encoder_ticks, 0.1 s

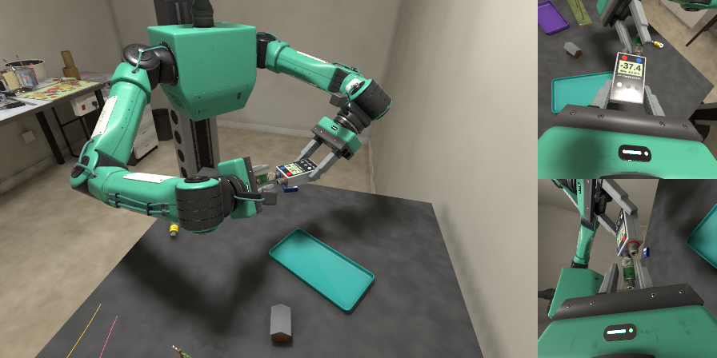R joints 56 39 -37 71 129 -97 168, 642 -227 189, -28 91 -29, 50 -12 -86, 34. L joints 81 9 -71 63 -68 72 -56, 675 -128 191, -19 -72 -67, -97 25 0, 55. Torso joints 545. Camera 1036 -575 538, -62 56 -56, 66 75 1
2689,2490,1622,2856,3511,945,3965,34,2966,2149,1242,2763,1279,2872,1409,55,545

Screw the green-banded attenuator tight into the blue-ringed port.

2675,2497,1633,2873,3511,966,3955,34,2966,2150,1244,2764,1281,2872,1409,45,545
